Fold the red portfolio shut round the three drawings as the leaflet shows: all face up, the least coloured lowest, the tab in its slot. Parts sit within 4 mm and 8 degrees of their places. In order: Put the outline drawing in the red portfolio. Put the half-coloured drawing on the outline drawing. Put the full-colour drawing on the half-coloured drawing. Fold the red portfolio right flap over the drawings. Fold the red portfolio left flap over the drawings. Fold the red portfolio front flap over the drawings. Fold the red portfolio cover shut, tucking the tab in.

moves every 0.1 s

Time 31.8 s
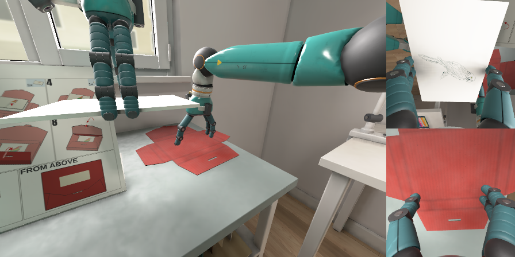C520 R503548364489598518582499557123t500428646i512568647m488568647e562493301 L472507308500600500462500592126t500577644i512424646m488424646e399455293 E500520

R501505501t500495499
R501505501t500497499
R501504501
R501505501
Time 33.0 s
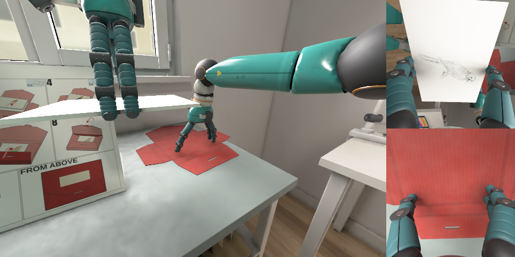C520 R504554365489598518581499558126t500425645i512574646m488574646e561496300 L472507308500600500462500592126t500577644i512424646m488424646e399455293 E500520

R500506500
R501504498
R503504496
R507504491499501500500
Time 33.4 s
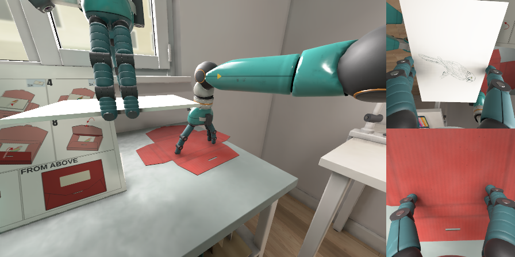C520 R504556365489598518581498558126t500425645i512574646m488575646e562496300 L472507308500600500462500592126t500577644i512424646m488424646e399455293 E500520

R511503485
R513502480499502500500
R515502478m500497502
R515502476
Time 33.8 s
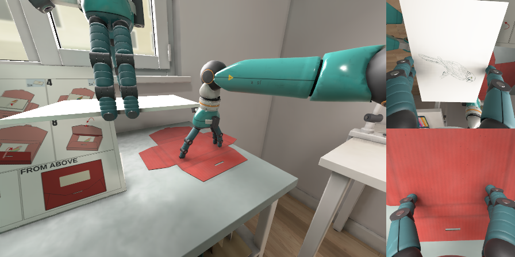C520 R509556357490598519582498557126t500425645i512574646m488576646e571499298 L472507308500600500462500592126t500577644i512424646m488424646e399455293 E500520

R515502476499501501500t500500501m500496502e526511490
R515502476
R516502476499502500500
R516502476t500501500
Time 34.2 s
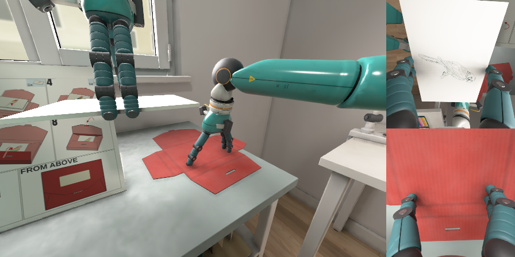C520 R515556347490598519583498556126t500424646i512574646m488575647e582502294 L472507308500600500462500592126t500577644i512424646m488424646e399455293 E500520

R515502476m500496501
R515502476499501501500
R515502476499502501500
R516502475
